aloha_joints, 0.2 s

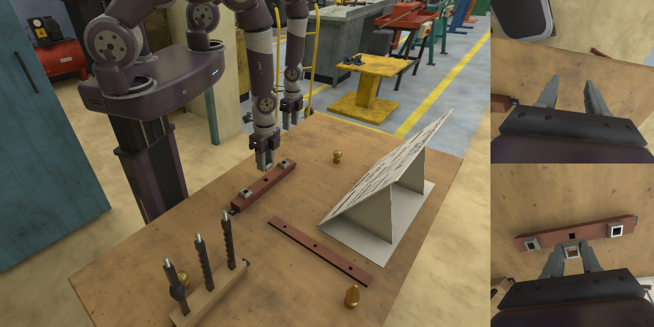R joints -34 48 37 90 2 4 52, 342 4 98, 1 1 -100, 33 94 1, 33. L joints 30 50 43 88 -22 -1 -27, 330 342 67, 0 -1 -100, 33 94 -1, 48. Torso joints 880. Base. Camera 588 -657 629, -35 72 -60, 92 40 -5
[0.518, 0.874, 0.747, 1.535, -0.385, -0.013, -0.475, 0.51, -0.598, 0.838, 0.645, 1.571, 0.036, 0.074, 0.900, 0.35, 0.880, 0.000, 0.000, 0.000]

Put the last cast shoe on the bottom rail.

[0.518, 0.875, 0.746, 1.535, -0.385, -0.012, -0.474, 0.51, -0.597, 0.931, 0.649, 1.499, 0.041, 0.050, 0.895, 0.00, 0.880, 0.000, 0.000, 0.000]
